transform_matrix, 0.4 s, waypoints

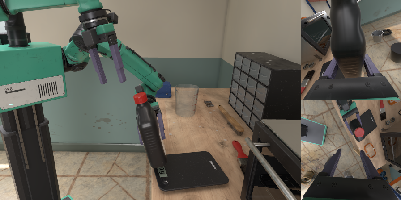R 494 96 324, 20 15 -97, 95 22 23, 60. L 554 193 125, 74 -57 -35, -66 -70 -27, 57. Camera 987 -247 491, -66 66 -36, 70 71 1
right matrix: -0.249 0.947 0.203 0.494 0.964 0.222 0.149 0.096 0.096 0.233 -0.968 0.324; gripper: 0.060
left matrix: 0.089 -0.662 0.744 0.554 -0.429 -0.699 -0.571 0.193 0.899 -0.269 -0.346 0.125; gripper: 0.057

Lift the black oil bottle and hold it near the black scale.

right matrix: -0.113 0.965 0.235 0.505 0.982 0.073 0.175 0.117 0.152 0.250 -0.956 0.325
left matrix: 0.006 -0.771 0.637 0.556 -0.463 -0.567 -0.682 0.154 0.887 -0.291 -0.360 0.128; gripper: 0.047
